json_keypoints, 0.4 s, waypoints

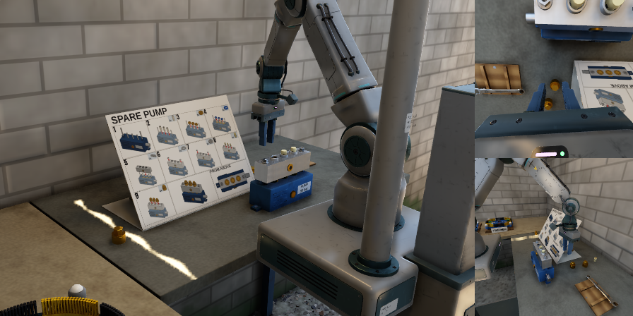R 551 -139 137, 0 0 -100, -24 97 0, 30. Base. Camera -537 845 587, 74 -59 -33, -61 -79 4
{"arm": {"points": [550.7, -138.4, 257.1, 556.7, -163.1, 137.2, 544.8, -114.9, 136.9]}, "base": [0.0, 0.0, 0.000]}

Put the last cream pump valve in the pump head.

{"arm": {"points": [594.9, -141.1, 240.8, 616.1, -154.5, 120.9, 573.7, -128.6, 120.8]}, "base": [0.1, 0.0, 0.000]}
